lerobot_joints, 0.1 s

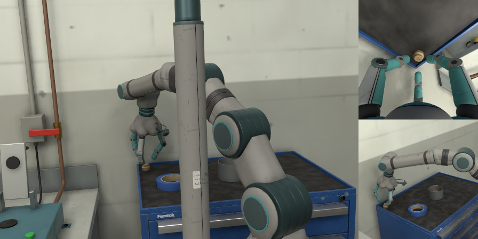R joints -26 36 7 59 -2 64 -75, 728 255 56, 23 8 -97, -19 98 4, 50, tips 0 -35 179, 30 17 178, -30 17 179. Camera -714 292 468, 98 -12 -19, -13 -99 -4
{"j1.pos": -25.5, "j2.pos": 36.2, "j3.pos": 7.0, "j4.pos": 58.5, "j5.pos": -1.5, "j6.pos": 64.4, "j7.pos": -75.0, "grip.pos": 27, "thumb_x.pos": 0.0, "thumb_y.pos": -35.3, "thumb_z.pos": 178.8, "index_x.pos": 29.8, "index_y.pos": 17.3, "index_z.pos": 178.5, "middle_x.pos": -30.5, "middle_y.pos": 17.5, "middle_z.pos": 179.0}

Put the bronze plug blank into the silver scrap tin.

{"j1.pos": -25.4, "j2.pos": 36.0, "j3.pos": 8.1, "j4.pos": 59.9, "j5.pos": -1.5, "j6.pos": 62.0, "j7.pos": -75.0, "grip.pos": 24, "thumb_x.pos": 0.0, "thumb_y.pos": -30.3, "thumb_z.pos": 178.8, "index_x.pos": 25.8, "index_y.pos": 15.3, "index_z.pos": 178.5, "middle_x.pos": -25.5, "middle_y.pos": 14.5, "middle_z.pos": 179.0}
